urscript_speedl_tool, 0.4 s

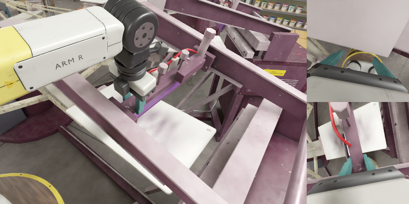R -47 354 407, -4 95 30, 76 22 -61, 40. L -465 319 513, 0 100 0, 83 0 -55, 110. Camera 1642, 2 65 76, 100 -3 0

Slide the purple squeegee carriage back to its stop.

speedl(in_tool([0.001, 0.171, 0.000, 0.00, 0.00, 0.00]), a=5) # right
rq_move(255) # right
speedl(in_tool([0.000, 0.003, 0.000, 0.00, 0.00, 0.00]), a=5) # left
rq_move(0) # left
